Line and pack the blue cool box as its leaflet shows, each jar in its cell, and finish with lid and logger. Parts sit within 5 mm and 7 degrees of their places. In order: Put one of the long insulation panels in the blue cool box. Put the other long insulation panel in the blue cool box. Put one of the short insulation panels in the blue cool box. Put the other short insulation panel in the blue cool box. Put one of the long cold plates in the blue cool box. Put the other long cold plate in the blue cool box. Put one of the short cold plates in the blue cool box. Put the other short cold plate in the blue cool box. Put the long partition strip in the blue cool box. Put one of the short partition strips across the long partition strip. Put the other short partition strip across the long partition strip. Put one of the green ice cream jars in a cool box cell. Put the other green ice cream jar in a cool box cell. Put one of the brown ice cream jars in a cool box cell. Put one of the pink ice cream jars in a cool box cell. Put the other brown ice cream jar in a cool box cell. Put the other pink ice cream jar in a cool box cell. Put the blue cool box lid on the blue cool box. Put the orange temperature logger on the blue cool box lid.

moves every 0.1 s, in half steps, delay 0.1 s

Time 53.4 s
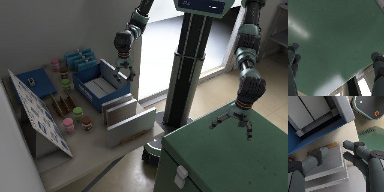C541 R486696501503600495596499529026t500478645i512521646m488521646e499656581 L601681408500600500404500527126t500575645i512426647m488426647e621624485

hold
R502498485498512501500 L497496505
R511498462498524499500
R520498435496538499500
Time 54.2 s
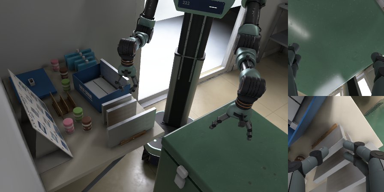C541 R490696481500600490599499486026t500478645i512521646m488521646e510656564 L600681408500600500404500527126t500575645i512426647m488426647e621624485

R522496405495560503500
R523498407495560503500
R523498407493558504500
R524496411493556504500
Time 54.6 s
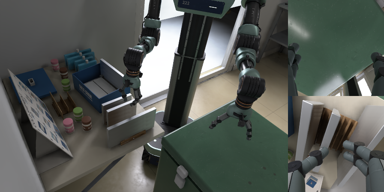C541 R495696460493599489583500445026t500478645i512521646m488521646e518651545 L600681408500600500404500527126t500575645i512426647m488426647e621625485

R523496415495554505500
R516498436497540503500
R510498460497526503500
R504498484498514501500
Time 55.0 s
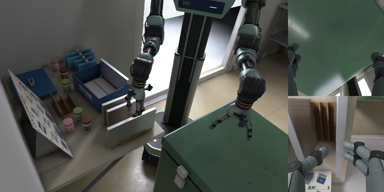C541 R499696443486599490560500420026t500478645i512521646m488521646e522640529 L600681408500600500404500527126t500575645i512426647m488426647e621625485

hold
hold
hold
hold
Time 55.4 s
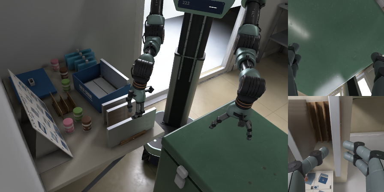C541 R499696442486598490557500418026t500478645i512521646m488521646e522638527 L600681408500600500404500527126t500575645i512426647m488426647e621625485

hold
R502512501
R502526501
R503532503
R501530504
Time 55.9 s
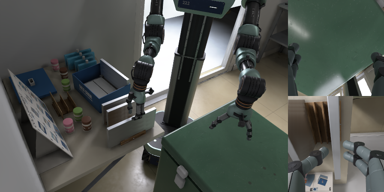C541 R500699442486599490557500418026t500478645i512521646m488521646e522638526 L600681408500600500404500527126t500575645i512426647m488426647e621625485

R501528504
R501524502t500503500i500497500m500496500
R501516502t500504500i500496500
R499508502m500496500
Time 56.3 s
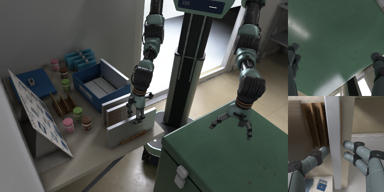C541 R500705442486599490557500418025t500478645i512520646m488521646e521638526 L600681408500600500404500527126t500575645i512426647m488426647e621625485

Rt500504500i500496500m500496500
Rt500504500i500496500m500496500
Rt500504500i500496500m500496500
Rt500499500i500501500m500499500
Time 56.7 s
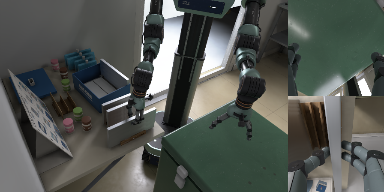C541 R500707441486598490557500418016t500483645i512516647m488516647e521638526 L600681408500600500404500527126t500575645i512426647m488426647e621625485

R501498504t500508497i500494498m500494498
Rt500517492i500488495m500488495
Rt500523489i500483493m500483493
Rm500483493
Ri500483493m500482493
hold
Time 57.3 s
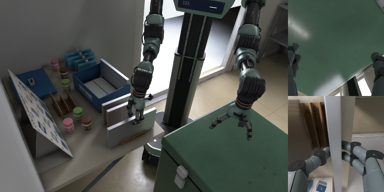C541 R500707442486598490557500418012t500485645i512514646m488514646e521638526 L600681408500600500404500527126t500575645i512426647m488426647e621625485

R501496504
R502494506
hold
R499496504
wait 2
R501472502
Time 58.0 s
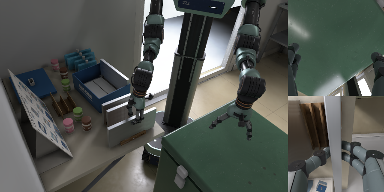C541 R500707442486598490557500418012t500485645i512514646m488514646e521638526 L600681408500600500404500527126t500575645i512426647m488426647e621625485

R501444502
R498418494496500501500
R498400486492500502500
R497390482490500503500
